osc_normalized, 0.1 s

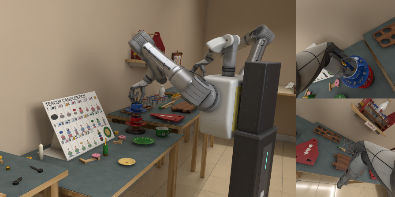R 502 -486 331, 0 0 -100, 100 0 0, 104, tips 9 -10 133, 25 112 135, 7 113 135, -11 113 131. L 652 -19 197, 1 0 -100, -89 -46 -1, 16, tips 16 -35 134, 25 -67 135, 6 -66 135, -11 -43 67. Base. Camera -584 1363 570, 63 -76 -19, -76 -64 5

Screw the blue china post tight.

[0.000, 0.000, 0.000, 0.000, 0.000, 0.000, -1.00, 0.000, 0.000, 0.000, 0.000, 0.000, 0.000, 0.000, 0.000, 0.000, 0.000, 0.000, 0.000, 0.005, -0.003, 0.000, -0.004, -0.004, -0.310, 0.98, 0.000, 0.000, 0.000, 0.000, 0.000, 0.000, 0.000, 0.000, 0.000, 0.000, 0.000, -0.011, 0.000, 0.000, 0.000]
